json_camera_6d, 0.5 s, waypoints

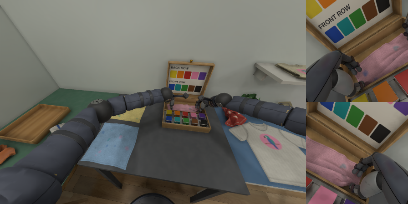R 320 49 728, -15 69 71, 10 -70 71, 22, tips 15 28 124, 24 65 125, 6 65 125, -10 40 66, -22 39 59. L 132 28 731, 16 72 67, -20 69 -69, 22, tips 15 -28 124, 23 -66 125, 6 -65 125, -10 -40 66, -21 -39 59. Base. Head 5 42. Camera 1370, 0 -74 -67
{"right": {"position": [0.320, 0.049, 0.728], "rotation": [-0.984, -0.175, -0.040, 0.096, -0.702, 0.706], "gripper": 0.022, "thumb": [0.015, 0.028, 0.124], "index": [0.024, 0.065, 0.125], "middle": [0.006, 0.065, 0.125], "ring": [-0.010, 0.040, 0.066], "little": [-0.022, 0.039, 0.059]}, "left": {"position": [0.132, 0.028, 0.731], "rotation": [0.967, 0.017, -0.255, -0.195, 0.692, -0.695], "gripper": 0.022, "thumb": [0.015, -0.028, 0.124], "index": [0.023, -0.066, 0.125], "middle": [0.006, -0.065, 0.125], "ring": [-0.010, -0.040, 0.066], "little": [-0.021, -0.039, 0.059]}, "base": [0.000, 0.000, 0.000], "head": [0.088, 0.731]}

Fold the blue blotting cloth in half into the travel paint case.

{"right": {"position": [0.320, 0.042, 0.724], "rotation": [-0.984, -0.175, -0.042, 0.096, -0.710, 0.698], "gripper": 0.022, "thumb": [0.015, 0.028, 0.124], "index": [0.024, 0.065, 0.125], "middle": [0.006, 0.066, 0.125], "ring": [-0.010, 0.040, 0.066], "little": [-0.022, 0.039, 0.059]}, "left": {"position": [0.133, 0.022, 0.727], "rotation": [0.967, 0.019, -0.255, -0.195, 0.698, -0.689], "gripper": 0.023, "thumb": [0.015, -0.028, 0.124], "index": [0.023, -0.066, 0.125], "middle": [0.006, -0.065, 0.125], "ring": [-0.010, -0.040, 0.066], "little": [-0.021, -0.040, 0.059]}, "base": [0.000, 0.000, 0.001], "head": [0.105, 0.731]}
